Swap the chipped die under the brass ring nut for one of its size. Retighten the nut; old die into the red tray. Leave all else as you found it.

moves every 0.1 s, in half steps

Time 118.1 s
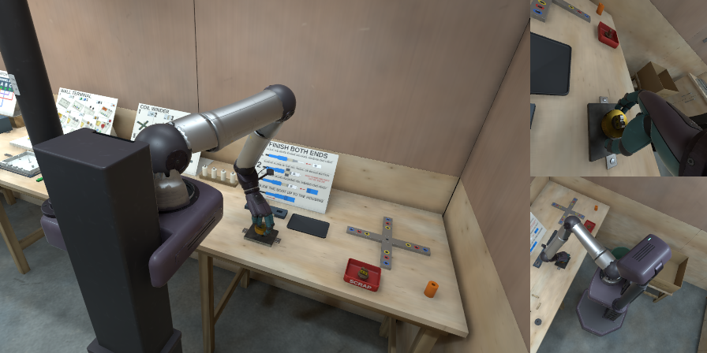C530 R509683481500600500559500419059t515510625i524583625m506583625r490541563l478539556e512558458

R499500498500450500500r500499505l501500504
R499498498500414500500r500500502l500500502
R499498498500388500500r500500501
R499498498502370499500e475458512
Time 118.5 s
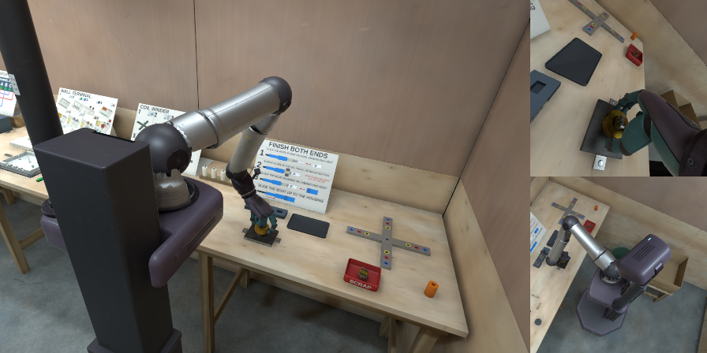C530 R510683481500600500591500458058t515510625i524583625m506583625r490540566l478539559e509554460

R498498496500364500500
R497498497500364500500e497468493
R496498495500364500500
R496500495503366501500
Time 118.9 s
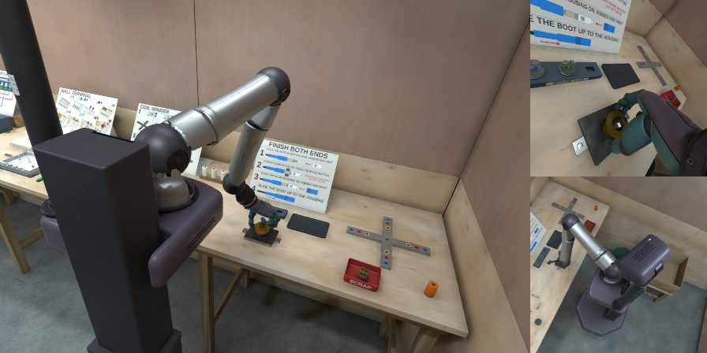C530 R510683481500600499593500536058t515510625i524583625m506583625r490540566l478539559e508548459

R496498495503368501500e552488445
R498500496503370501500e571494424
R498498496503370501500e592500390
R498500496501370502500e617516341
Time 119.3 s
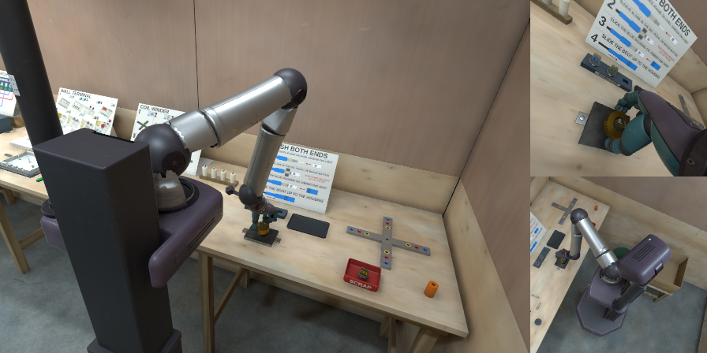C530 R508683481500600499542501591058t515510625i524583625m506583625r490540566l478539559e517546449

R500498496503370501500e627544292
R503496497504376500500e617576266
R509496496504384500500
R514496498504390498500e558656276
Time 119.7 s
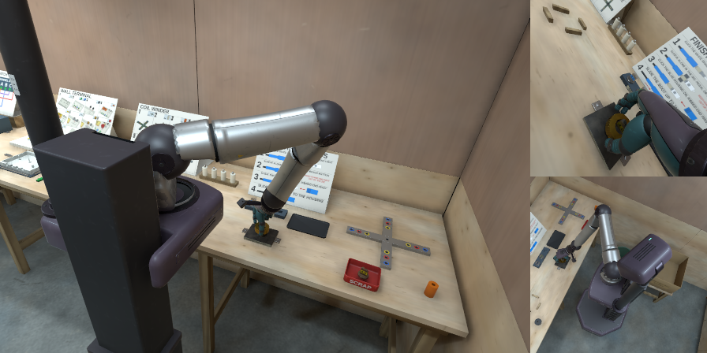C530 R507683481499600499472501596058t515511625i524583625m506583625r490540566l478539559e536555415

R517496499504390498500
R513494500504386500500
R507494501503378503500
R503496501501374502500
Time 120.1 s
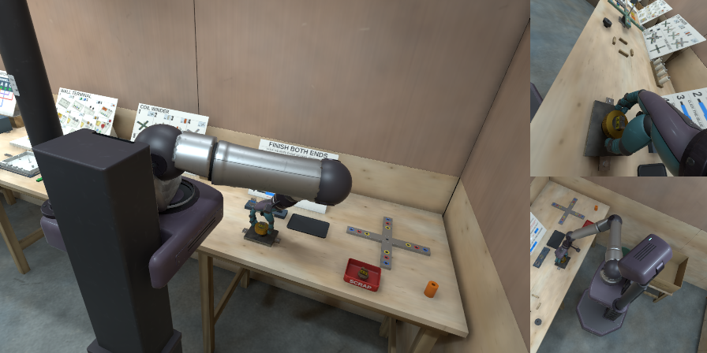C530 R509683480501600500417501556058t515511625i524583625m506583625r490540566l478539559e539580394

R501496502499380503500
R498496501499392503500t500504500i500495500m500496501
R498496501499420503500e488516576
R498498501501446502500t500504500i500495500m500495500
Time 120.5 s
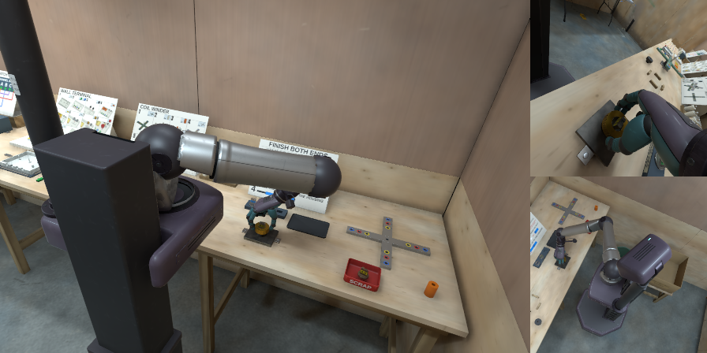C530 R509683481500600500400500500051t515513625i524579626m506580626r490540566l478539559e537585408

R498498501500472500500t500504500i500496500m500495500
Rt500505499m500497499
Rt501517497i499491499m500492498r500500498l501500498
Rt502529493i498486497m500487496r500500497
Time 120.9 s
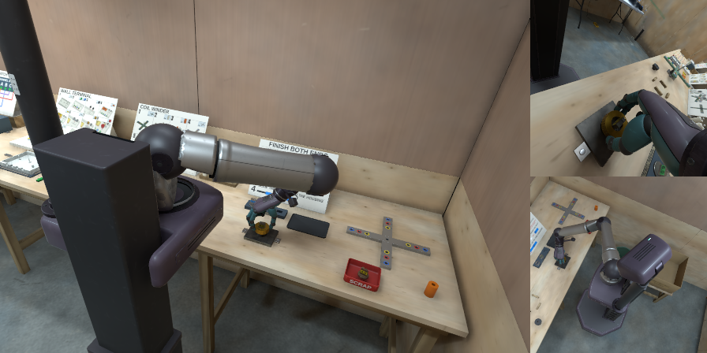C530 R509683481500600500400500492047t515515624i524577626m506577625r490540565l479539558e537586411

Rt502530493i498485497m500486496l501500497
Ri498484497m500486496r500500497
R499498498500510500500t502532492i498483497m500484496r500500497l500500498
R499498498500532500500t503533491i498482496l500500498
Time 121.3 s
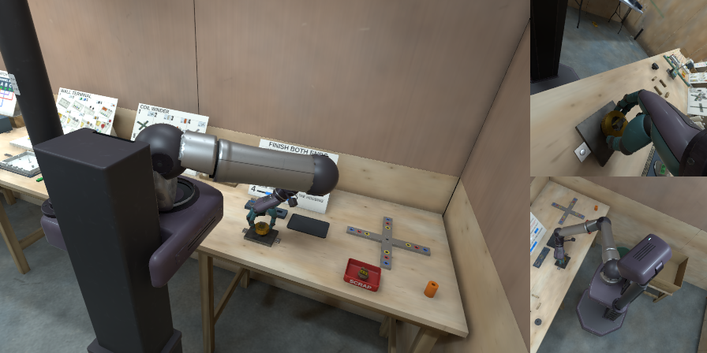C530 R509683481500600500400500495046t515516624i524577625m506577625r490540561l479540555e537586411

R499498498500564500500r500500497l500500498
R499498498500600500500m500484495l500501498
R499498498500624500500r500501497l500501498e511476398
R497498499500638500500l500501498
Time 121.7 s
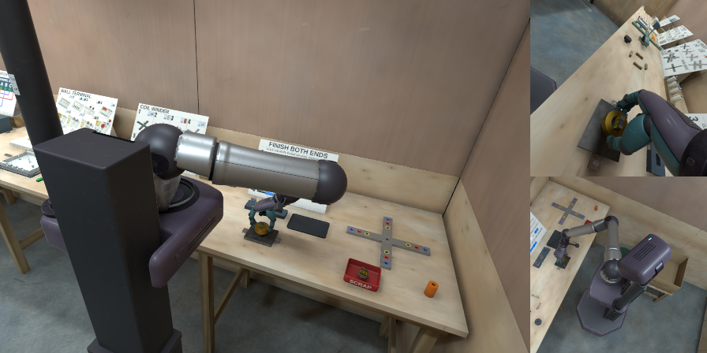C530 R509683481500600499413501549046t515516624i524577625m506577625r490540558l479540553e539584399

R497500499502636499500
R496500500502624499500r500501498l500501499
R493500499501612502500
R491500500501608502500e458340697
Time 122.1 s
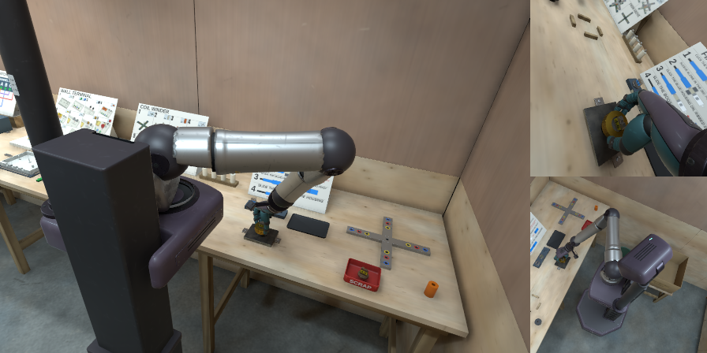C530 R509683481499600499467500594046t513516624i524576625m506576625r490541556l478542551e540565401

R494500501501614502500t505534491r499502499l500500499e425370730
R497500499499622498500i499485497m500485496e395410737
R500500500498626496500t509534491e383448712
R500500500498628495500
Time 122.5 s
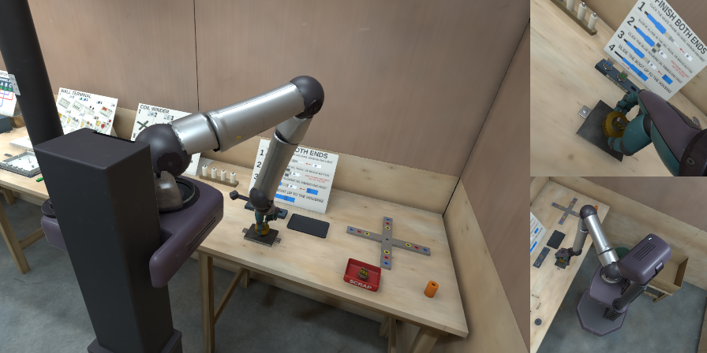C530 R509683481498600501536500593046t512515624i524575625m506576625r490543556l478541551e526547437

R499500498498632495500t509533492e410500625
R499500498497634497500
R497500499497638499500e438516572
R497500499497640499500t506532492m499487496
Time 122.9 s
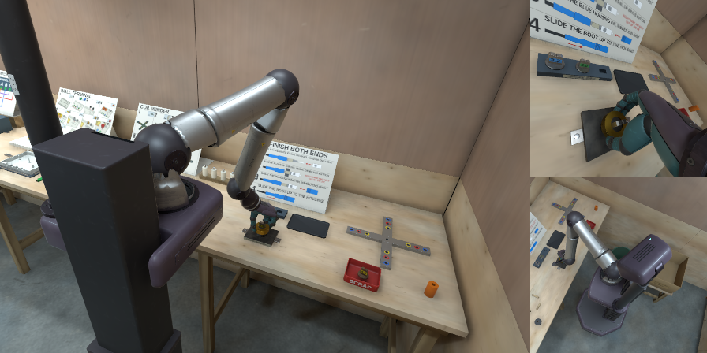C530 R510683481500600501592500540046t515515624i524575625m506575625r490543556l478541551e513548454

R496500500497642499500e474528534
R496500500497642499500e483532525
R496500500498644501500
R496500500498640501500t504533492m501488497
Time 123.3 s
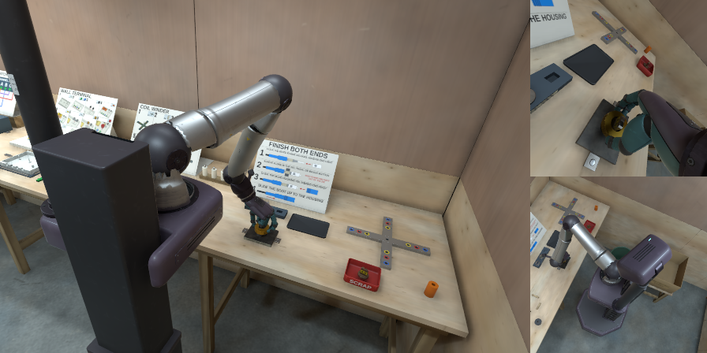C530 R510683480501600500591500460046t516515624i524576625m505575625r490543556l478541551e510552459

R495500502499620503500
R496500502499594503500t502525495i499489498m500491498
R496500502501556502500t501508499i499496499m499496499
R496500502500528500500t500498500i500501500m499500500
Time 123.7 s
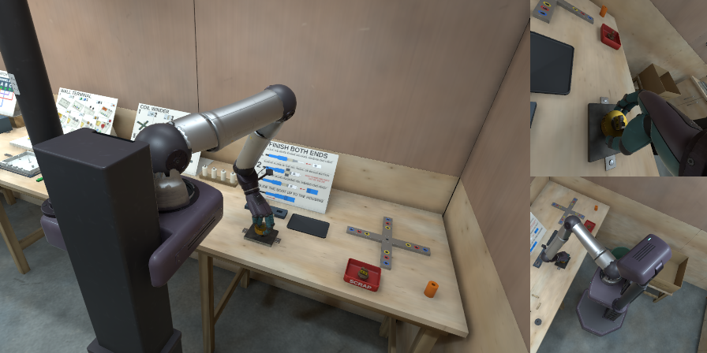C530 R509683480500600500560500420047t516515624i524577625m505577625r490543556l478541551e513558458

Rt500496500i500502500m500502500
Rt500494500i500504500m500504500
Rt500494500i499506500m501506500r500498504l501499504
Rt500498500i499505500m501506500r500499504l500499503
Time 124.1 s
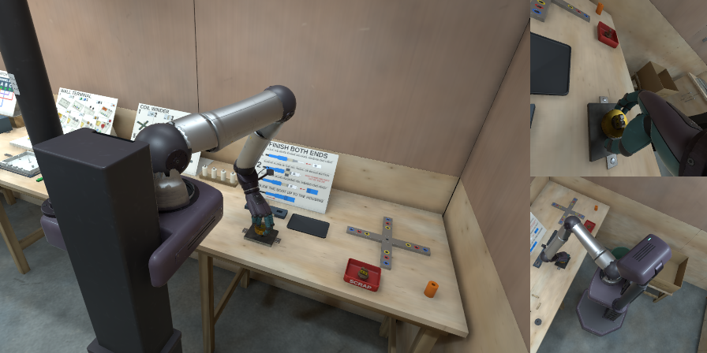C530 R509683481500600500558500419059t516509624i524583625m505582625r490542558l478541553e513559458

Rt499500500i499502500m501502500r500498507l501498506
R501500497500496500500t499502500i500499500r500499504l500499503
R501500497500478500500r500500504
R501500497500452500500r500500502l500500502
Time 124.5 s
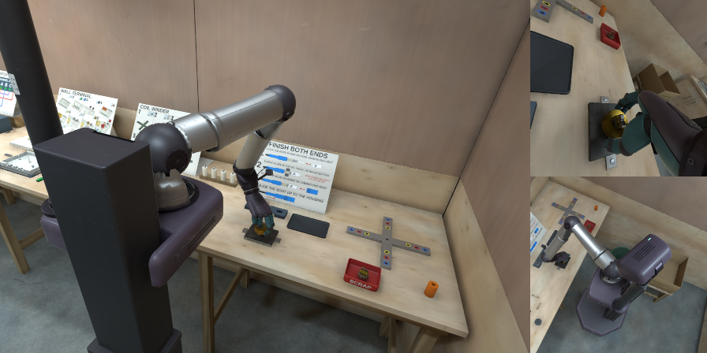C530 R509683481500600500563500423058t515510624i524583625m506583625r490541563l478539556e512559458

R499498498500418500500r500500502
R499498498502390499500r500500502
R497498497502372499500r500500502l501500502
R497498497500366500500r500499501e482458504
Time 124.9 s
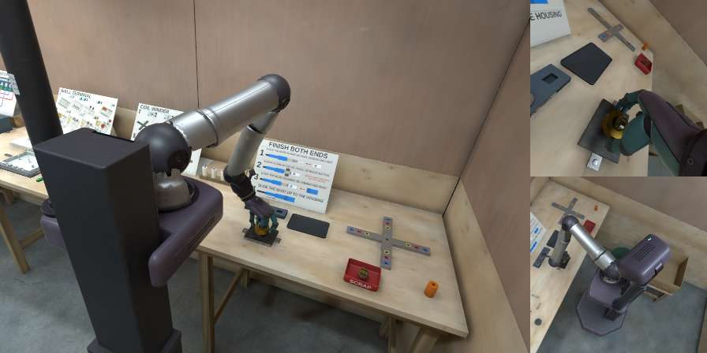C530 R510683481500600500597500475058t515511624i524583625m506583625r490541566l478539559e508552460

R497498497500364500500
R498498496500364500500
R498498496501366502500e534482463
R498498495501368502500
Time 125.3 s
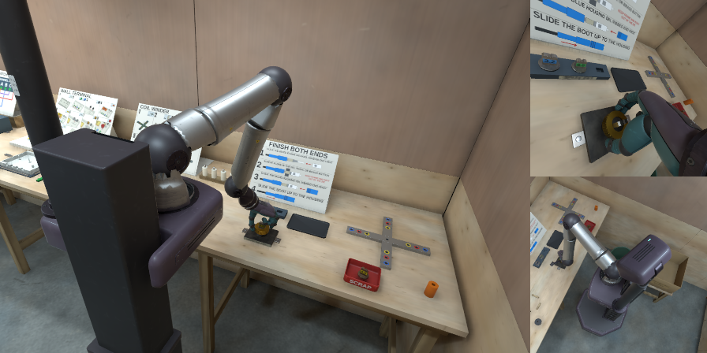C530 R509683481500600499586500551058t515511624i524583625m506583625r490540566l479539560e509547458

R498500495503368501500
R498500495503370501500e589502396
R497500497503370501500e615516346
R499498498503370501500e630542293
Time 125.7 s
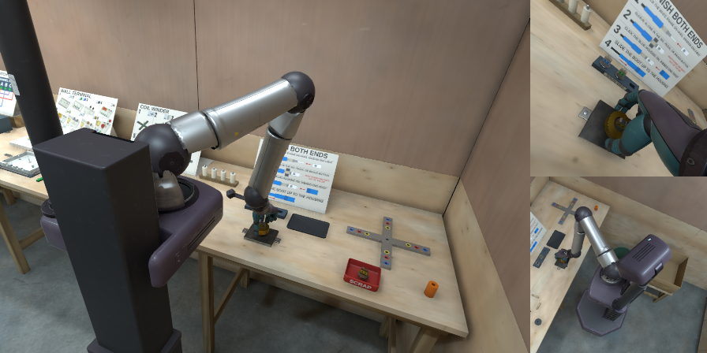C530 R508683481500600499526501596058t515511624i524583625m506583625r490540566l479539560e522546443

R504496498504374500500
R509496496504384500500
R514496496504390498500e561656268
R516496497502392499500e530672310
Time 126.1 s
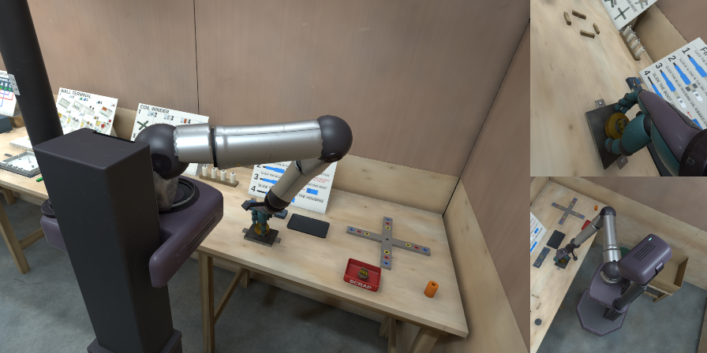C530 R508684480501600499458502591058t515511624i524583625m506583625r490540566l479539560e539561407

R515494500503388501500e504658388
R509494500503380503500e492620477
R503496501502372504500e489580543
R501496502502378504500
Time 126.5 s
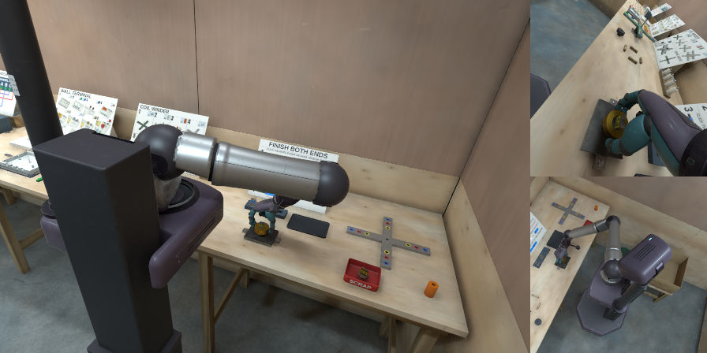C530 R509683480501600500409501542058t515511624i524583625m506583625r490540566l479539560e539583396

R499496503501390502500t500503500i500496500m500496500
R498496501501416502500t500505500i500495500m500495500
R498498501498444501500i500495500m500495500
R498498501498470501500t500504500i500496500m500496500
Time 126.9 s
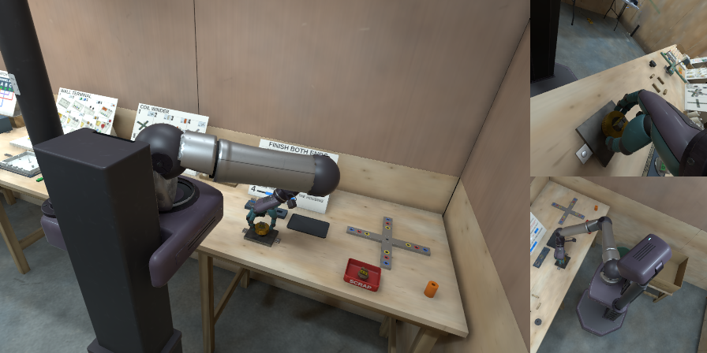C530 R509683481500600500400500496050t515514624i524578625m506579626r490540566l479539560e537585409

Ri500498500m500498500e496506515
R500498500500496500500t501517498i499493499m500493498r500501498l500500498
Rt502529494i499487498m500487496r500500497
Rt502532492i499485497m500485495l501500497
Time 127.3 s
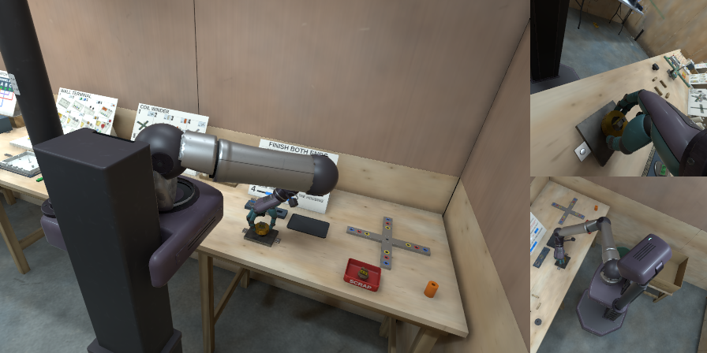C530 R509683481500600500400500492046t515516624i524577625m506578625r490540564l478539558e537586411

Rt502529493i499484497m500485496r500500497
R497498497500508500500t503531491i498482496m500483495r500500497l501501498
R497498497500530500500t503532491l501500498
R497498499500560500500r500500497l500500498
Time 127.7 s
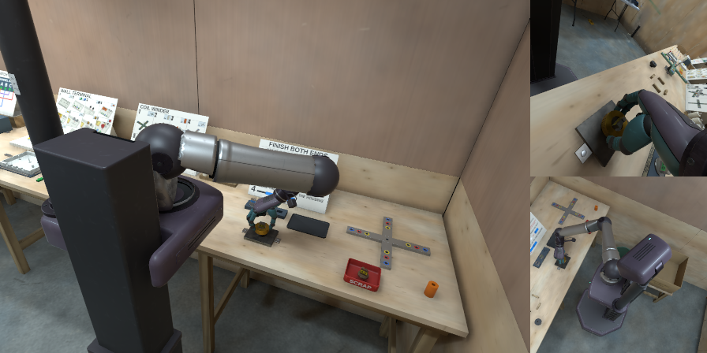C530 R509683481500600500400500501046t515516624i524577625m507577625r490540561l479540555e537586410

R499498498500596500500t503534491i498483497l500500498e511492409
R499498498500622500500
R497498499502638499500r500501498l500501498
R497500499502638499500
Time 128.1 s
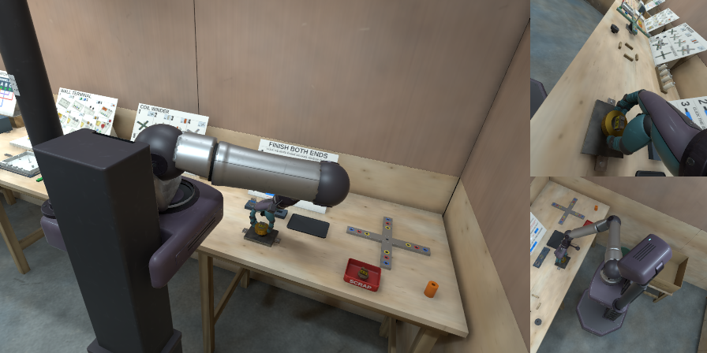C530 R509683481500600499424501565046t514516624i524576625m507577625r490540558l478540553e539582395

R496500500500626500500
R493502499501612502500t504533491r500501498l500501499
R491500500501608502500e460338696
R494500501500614500500e427366731
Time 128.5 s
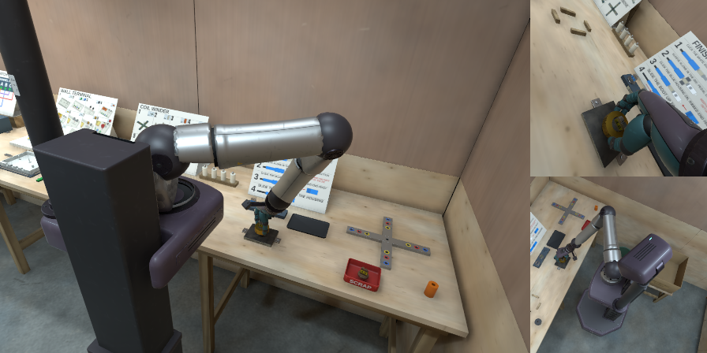C530 R509683481498600500481500598046t511515624i524575625m506577625r490542556l478541552e538559408

R497500499499622498500t508533491i498485497m499485496r500502499l500501499e398404738
R500500500498626496500t510533492i498486497e386446713
R502500499498628495500
R499500498497630497500t509532492m500486496
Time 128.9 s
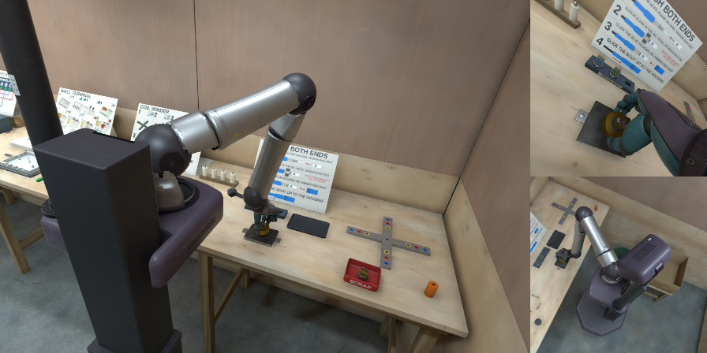C530 R510683481499600501552500586046t514515624i523575625m505576625r490543556l478542551e522547443

R499500498497634497500
R497500499497636497500e436514576
R496500500497640497500t505534491
R496500500497642499500e471528537
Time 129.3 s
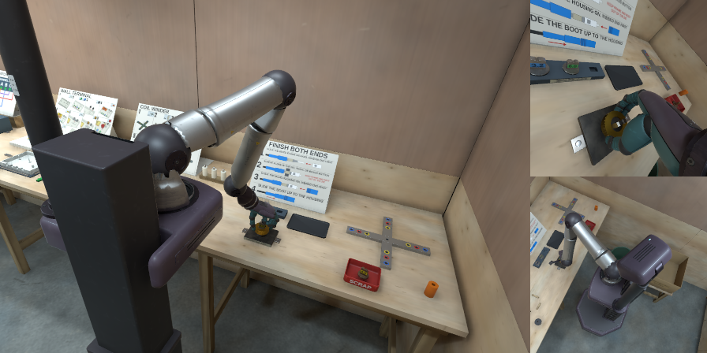C530 R510683481500600501597500523046t516515624i523576625m505575625r490543556l478542551e511549456

R496500500498644501500
R496500500498642501500e499536512
R496502500498640501500t503534491
R496500502498622501500
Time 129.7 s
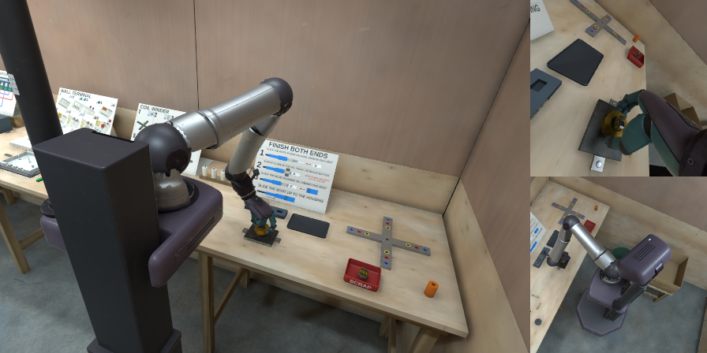C530 R510683480501600500583499444046t516515624i523576625m505576625r490543556l478542551e510554459

R496500502499598503500t502527494i499487498m500489498
R496500502499560503500t501510499i500495499m500496499
R496500502501530502500t501499500i500501500m500501500
Rt501497500i500503500m500502500
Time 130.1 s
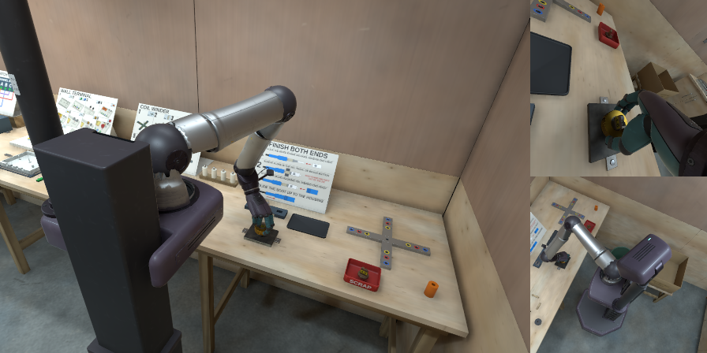C530 R509683481500600500559500419049t516514624i524578625m505578625r490543556l478542551e513559458

Rt501495500i499504500m500504500
Rt500493500i499506500m500506500r500499502l500500502
Rt499497500i500505500m501506500r500498506l501498505
Rt498500500i500501500m501502500r500498504l501497506
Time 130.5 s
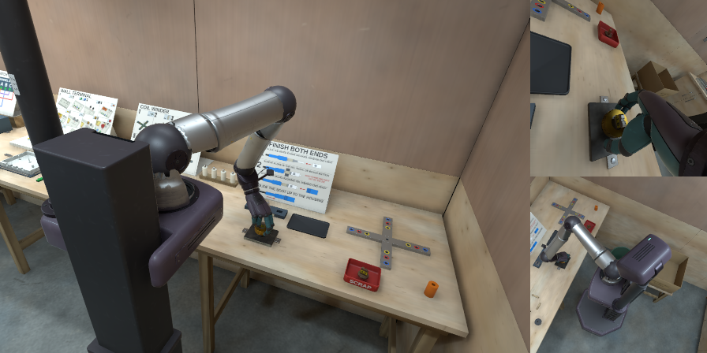C530 R509683481500600500558500419061t516509624i523584625m506584625r490542559l478541554e513559458

R501500497500498500500r500497504l500499503
R501500497500480500500r500499505l500500502
R499500498500456500500m500499500l500500502
R499498498500420500500
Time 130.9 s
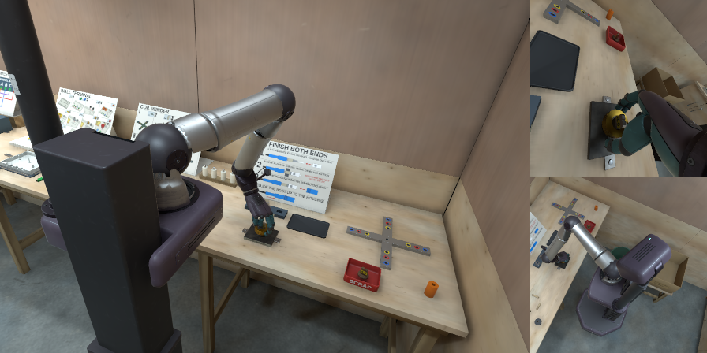C530 R509683481500600500570500428058t515510624i523583625m506583625r490540565l478540558e512558458

R499498498502392499500r500500502
R498498496502374499500i501500500l500500501
R497498497500366500500e479458507
R497498497500364500500
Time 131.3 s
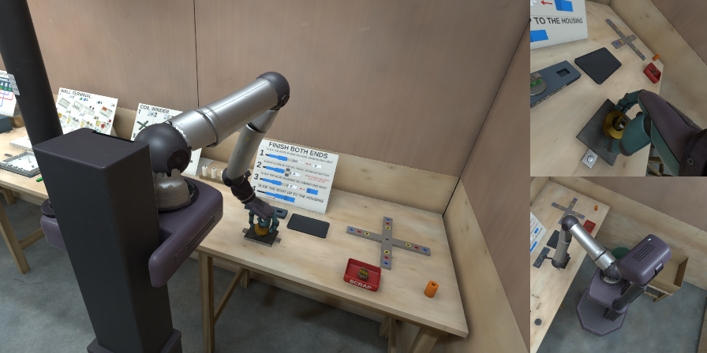C530 R509683481500600500600500492058t515510624i524583625m506583625r490540566l478540559e508551460

R497498497500364500500l501499501e511474482
R498498496502366499500
R498500495502368499500
R498498495503368501500e563490432
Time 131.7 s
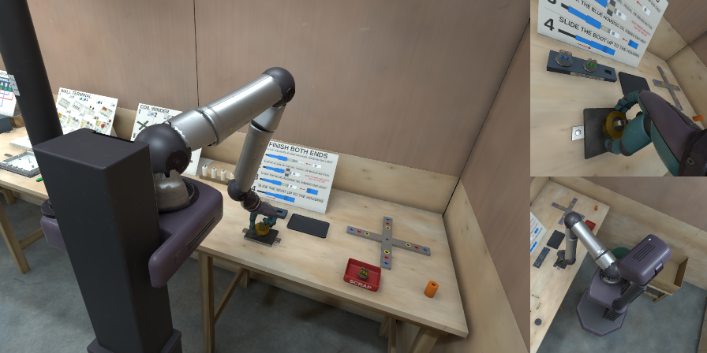C530 R509683481501600500576500565058t515510624i524583625m506583625r490540566l479539560e511547457

R496498495501370502500e586498399
R498498496501370502500e614512349
R500500496503370501500e630538298
R503498497505374502500e622568271
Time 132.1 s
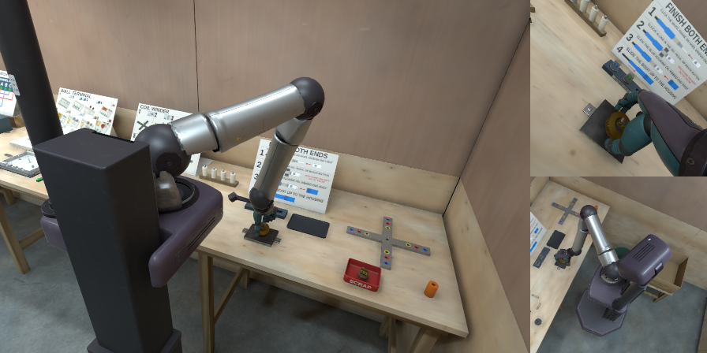C530 R507684481499600498510502600058t515510624i524583625m506583625r490540566l479539560e527548436

R507496497504384500500
R513496499504392498500e565646268
R517496499503394497500e532670305
R515494500503390501500
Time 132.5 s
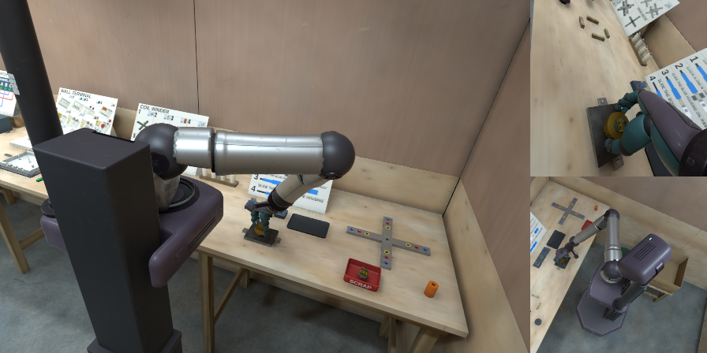C530 R508684481501600499447502585058t515510624i524583625m506583625r490540566l479539560e540568400

R511492499503382503500
R504494500502374504500
R500496500502376504500
R498498501499386503500t500501500i500499500m500499500
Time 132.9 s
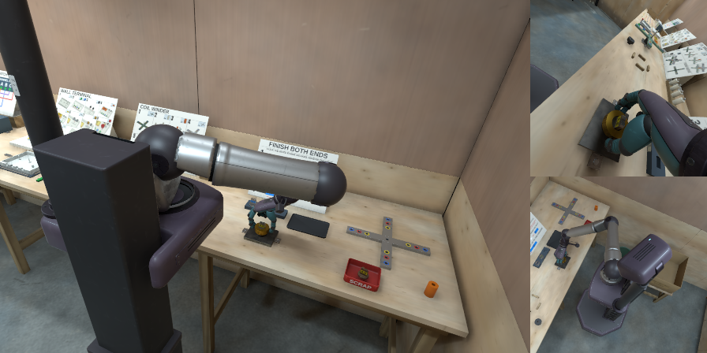C530 R509683480501600500404500529058t515510624i524583625m506583625r490540566l479539560e538585399

R498498501501410502500t500505500i500495500m500495500e488516580
R498498501500438500500
R498498501500466500500t500505500i500495500m500495500
Rt500499500i499500500m500499500
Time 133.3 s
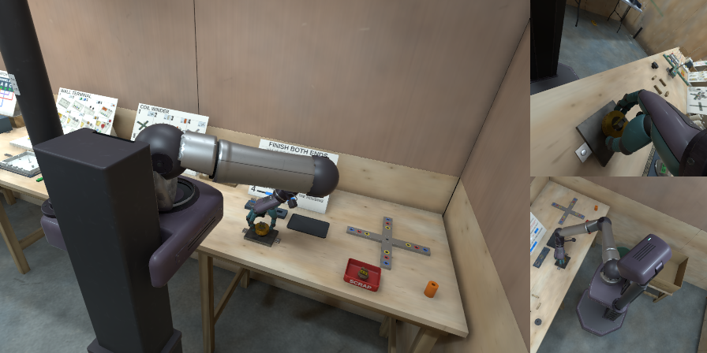C530 R509683481500600500400500493050t515514625i524578625m506579626r490540566l479539560e537586410

Rt500512498i499494499m500494498r500501498l500500499
Rt501525495i499488498m500489497r500500497l500500497
Rt502533491i499484497m499485495
Rt502531492m499485496r500500497l501500497
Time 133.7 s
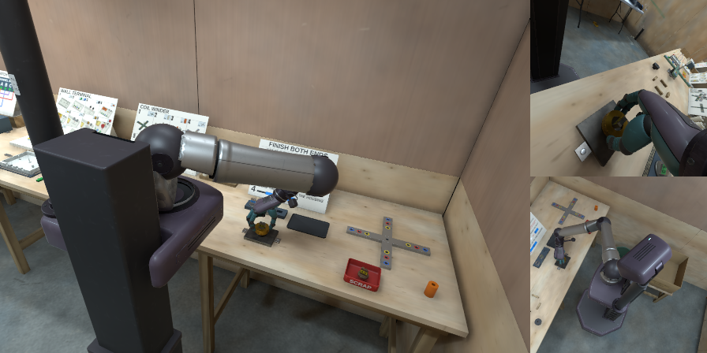C530 R509684481500600500400500492046t515517624i524577625m506578625r491540563l479539557e537586411

R497496499500504500500t503531492i498483497m499484496r500500497l501501497
R497496499500522500500t503532492m500483496
R497498499500548500500r499500497l500500498
R497498499500580500500t503533491m500484495l500500498
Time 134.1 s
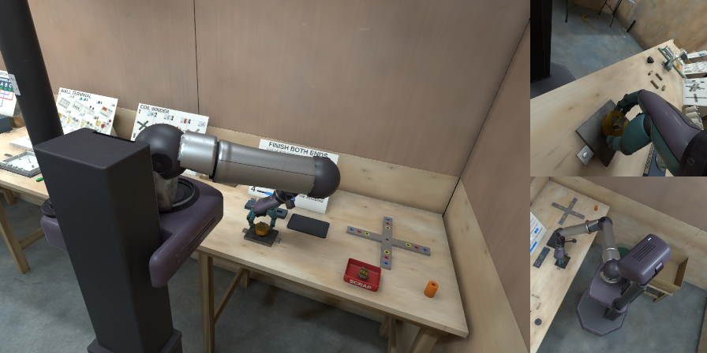C530 R509684481500600500400500508046t515516624i524576625m506577625r490540560l479540554e537586408

R499498498500606500500r500501497l500500498e510488407
R499498498500620500500
R499498498502624499500r500501498l500501499
R497498499502618499500
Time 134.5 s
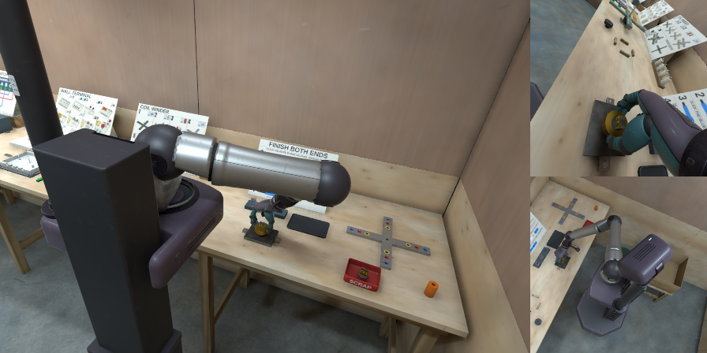C530 R509684481501600499428501569046t515516624i524577625m506577625r490541557l479540552e539581394

R496500500502612499500
R493500499501604502500r500501499l500501499
R494500501501602502500e460346692
R496498500503604501500
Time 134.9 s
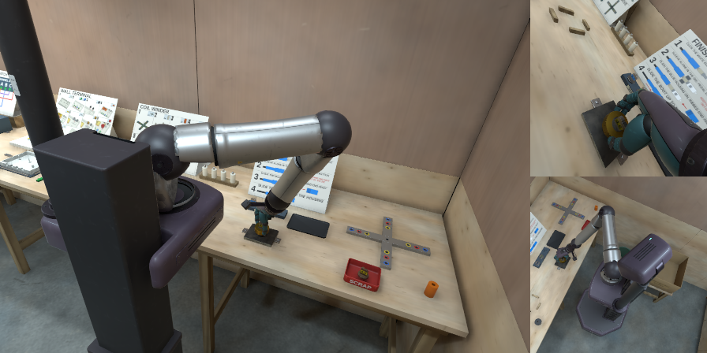C530 R509684481498600500482500598046t511515624i523575625m506577625r490542556l478541551e538559409

R498498501501612497500t507534491r499501499
R500498500498620496500e427464657
R500500500497626497500
R499500498497624497500e445508600
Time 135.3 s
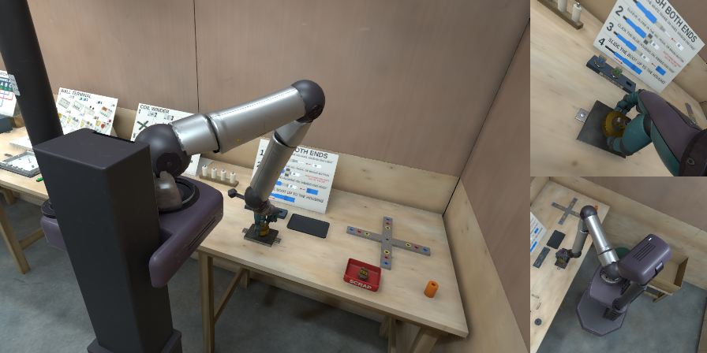C530 R509683481498600501550500587046t513515624i524575625m506576625r490542556l478542551e527550436

R497500497497614497500
R497500497497598497500
R497500497497580497500e473520543
R495500498497566499500t507534491r500501500
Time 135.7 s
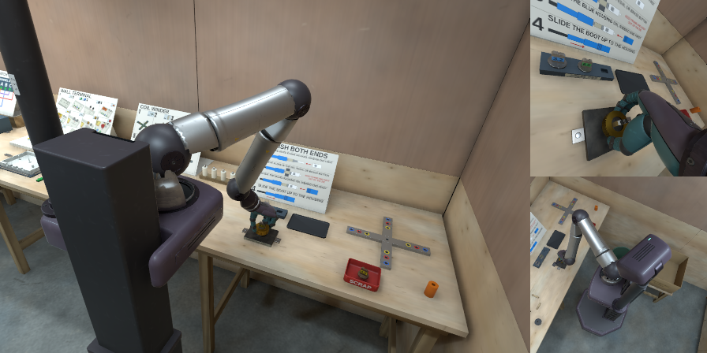C530 R509684481500600500588500547046t513516624i524576625m507577625r490542556l478542551e520552447

R497500497497558499500
R497500497500554500500
R497500497499554498500
R498500496500554500500
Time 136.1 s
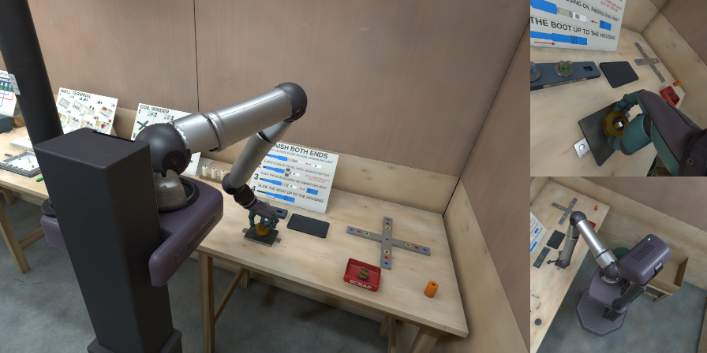C530 R509684481500600501599500517045t512517624i525575625m507578625r490543556l478542551e519555450

R498500496498554501500e497520508
R498500496498550501500t511532491m498481494
R498498496498536501500
Rt515532491
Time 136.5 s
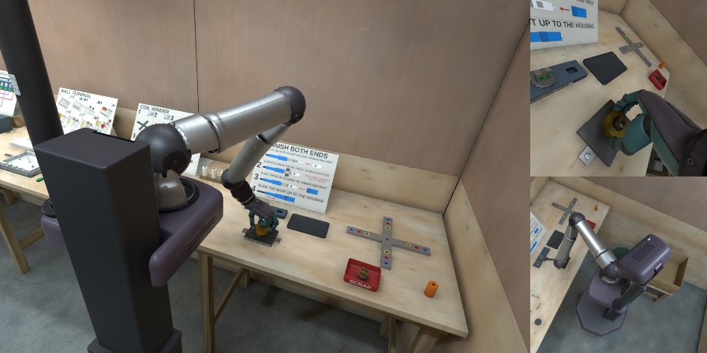C530 R509684481501600500600499493045t509517624i526576625m506578625r490543556l478542551e518557452

hold
Rt516532491i495483496m500483495
R497498499
hold
R497498499500516500500t517532491i495482496
R497498499501532502500
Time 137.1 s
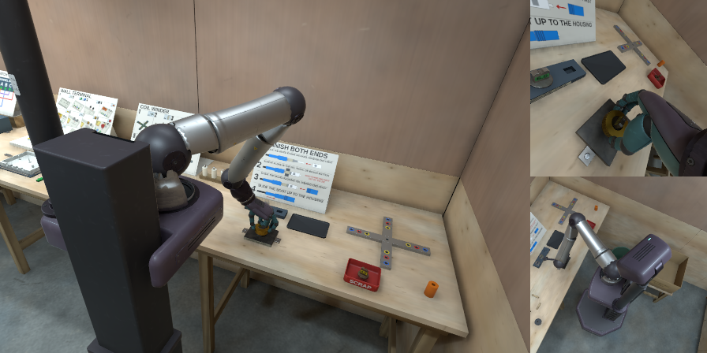C530 R509684481501600500600499491045t510518624i526576625m505577625r490543556l478542551e518558452

R497498499501538502500
hold
R498498495498516501500
Rt500528492m501481495
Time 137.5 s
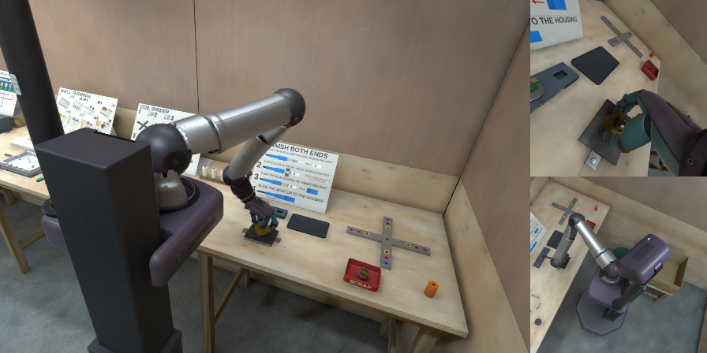C530 R510683482500600500597500476042t524520624i525575625m505578625r490543556l478542551e518559452

Rt499528492
Rt498528492
R499498498500500500500
Rt497528492m500481494
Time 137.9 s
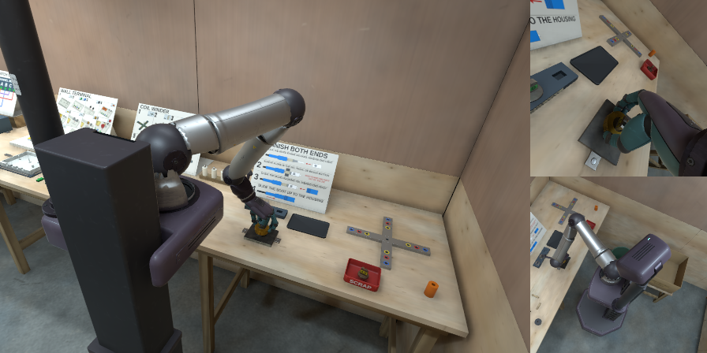C530 R510683482500600500597500476042t524520624i524575625m506578625r490543556l478542551e518559452

Rt496528492
hold
R499498498500500500500t495529492
hold
Rt494529491
hold
Rt497526493i498486497m501483495
R497500493t497512498i499494499m501492498
